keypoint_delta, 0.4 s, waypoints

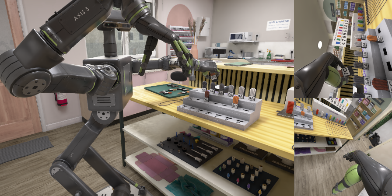R 43 70 486, 0 100 0, 99 0 -10, 96, tips 15 -12 123, 21 106 124, 4 106 125, -13 107 122, -28 104 102. L 393 191 1087, 51 63 59, -86 37 34, 15, tips 15 -25 124, 15 -67 125, 7 -45 62, -10 -43 56, -22 -42 51. Base. Camera 421, -1 28 96, 100 2 0

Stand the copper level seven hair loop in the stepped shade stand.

R500500500 L521578423535472499504494497t500489497i502511497m500501501r500500500l500500500
